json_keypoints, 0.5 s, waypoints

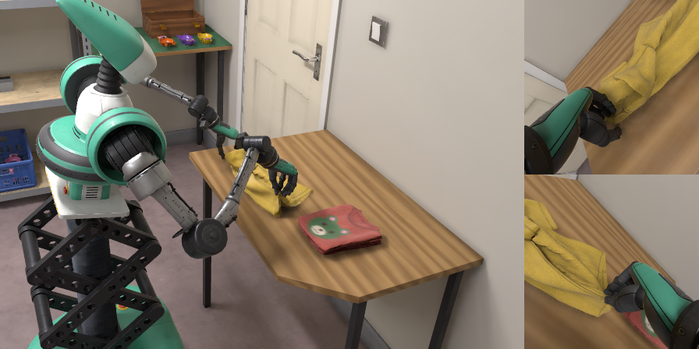R 540 -152 841, 0 0 -100, 99 15 0, 0, tips 13 38 125, 21 50 126, 3 50 126, -13 47 121, -28 49 109. L 526 215 776, 4 -1 -100, -94 34 -5, 28, tips 15 -25 124, 21 -69 125, 4 -69 125, -13 -68 122, -28 -71 109. Base. Camera -210 -1483 1799, 39 76 -51, 90 -43 5
{"right": {"points": [539.6, -152.0, 961.0, 530.2, -154.0, 841.0, 550.0, -150.9, 841.1], "thumb": [13.3, 38.2, 125.2], "index": [21.3, 50.5, 125.7], "middle": [3.3, 50.1, 125.7], "ring": [-12.6, 47.1, 121.4], "little": [-28.1, 49.4, 108.7]}, "left": {"points": [520.8, 216.2, 895.8, 503.4, 222.8, 774.8, 548.6, 206.2, 777.0], "thumb": [14.5, -25.3, 124.4], "index": [21.2, -68.5, 125.4], "middle": [4.2, -68.5, 125.3], "ring": [-12.5, -68.4, 122.0], "little": [-27.7, -70.9, 109.3]}, "base": [0.0, 0.0, 0.000]}

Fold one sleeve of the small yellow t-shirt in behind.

{"right": {"points": [540.1, -152.0, 960.9, 530.6, -153.9, 840.9, 550.4, -150.8, 841.0], "thumb": [21.6, 84.3, 97.7], "index": [18.2, 23.2, 111.5], "middle": [5.2, 36.5, 118.1], "little": [-27.9, 49.3, 108.7]}, "left": {"points": [520.6, 216.5, 893.4, 509.7, 220.6, 772.7, 541.5, 209.0, 774.2], "thumb": [14.7, -32.7, 124.7], "index": [21.3, -59.1, 125.5], "middle": [4.3, -59.9, 125.3], "ring": [-12.5, -58.0, 122.1], "little": [-27.9, -61.2, 109.4]}, "base": [0.1, 0.0, 0.000]}
